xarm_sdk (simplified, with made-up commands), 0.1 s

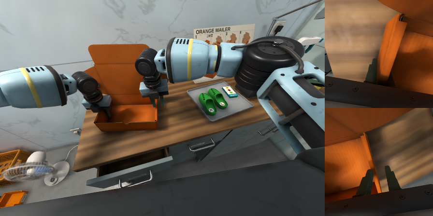R 524 -39 98, 0 -13 -99, -10 -99 13, 30. L 554 235 21, 1 0 -100, -10 -99 0, 11. Base. Head -8 50. Camera 174 -11 483, 64 -9 -76, -14 -99 0
right.set_servo_cartesian([524.2, -39.4, 98.4, 172.4, -0.5, -5.8])
right.set_gripper_position(231)
left.set_servo_cartesian([553.9, 234.5, 20.9, 179.9, -0.7, -6.0])
left.set_gripper_position(81)
base.move(0.0, 0.0, 0.0)
head.move(-7.9, 50.0)

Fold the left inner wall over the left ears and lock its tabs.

right.set_servo_cartesian([524.8, -40.4, 87.3, 171.8, -0.1, -5.9])
right.set_gripper_position(235)
left.set_servo_cartesian([554.7, 232.6, 8.1, 179.4, -0.2, -6.4])
left.set_gripper_position(65)
base.move(0.1, -0.2, 0.0)
